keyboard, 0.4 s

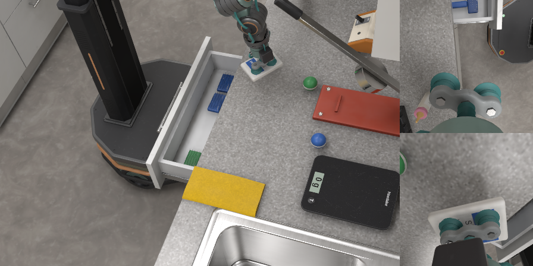R -8 1334 1166, 10 100 -1, -88 8 -47, 0. L -55 1153 1420, -2 100 -4, -78 1 62, 40. Camera 1407, -12 81 58, 99 14 0

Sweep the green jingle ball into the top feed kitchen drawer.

R> d6 r7 s2 q2 l1
